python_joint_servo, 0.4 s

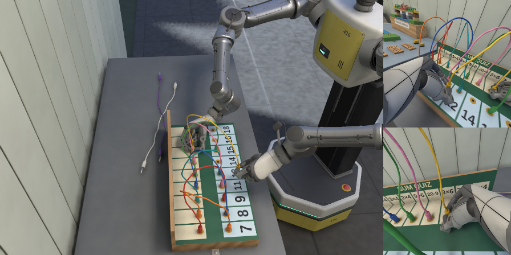R joints 87 21 -93 69 -145 49 -35, 784 109 57, 38 60 -71, 84 -54 0, 2, tips 18 38 121, 19 63 122, 7 48 68, -11 46 60. L joints 78 78 -91 106 -146 30 -47, 687 283 107, 37 -60 -71, -85 -53 0, 2, tips 18 -38 122, 19 -63 124, 7 -48 70, -11 -45 62. Torso joints 642. Base. Camera 1117 920 1056, -27 -66 -71, -93 37 0
right.servo_j([1.526, 0.359, -1.615, 1.196, -2.523, 0.858, -0.607])
right.gripper.move(0.002)
right.move_thumb(0.018, 0.038, 0.121)
right.move_index(0.019, 0.063, 0.122)
right.move_middle(0.007, 0.048, 0.068)
right.move_ring(-0.011, 0.046, 0.060)
left.servo_j([1.354, 1.361, -1.591, 1.856, -2.544, 0.532, -0.819])
left.gripper.move(0.002)
left.move_thumb(0.018, -0.038, 0.122)
left.move_index(0.019, -0.063, 0.124)
left.move_middle(0.007, -0.048, 0.070)
left.move_ring(-0.011, -0.045, 0.062)
torso.move(0.642)
base.move(0.000, 0.000, 0.000)

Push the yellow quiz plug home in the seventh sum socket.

right.servo_j([1.530, 0.406, -1.619, 1.275, -2.541, 0.882, -0.578])
right.gripper.move(0.006)
right.move_thumb(0.018, 0.034, 0.122)
right.move_index(0.019, 0.068, 0.122)
right.move_middle(0.007, 0.048, 0.069)
left.servo_j([1.310, 1.487, -1.499, 2.125, -2.596, 0.723, -0.724])
left.gripper.move(0.000)
left.move_thumb(0.017, -0.044, 0.120)
left.move_index(0.020, -0.057, 0.122)
left.move_middle(0.007, -0.048, 0.069)
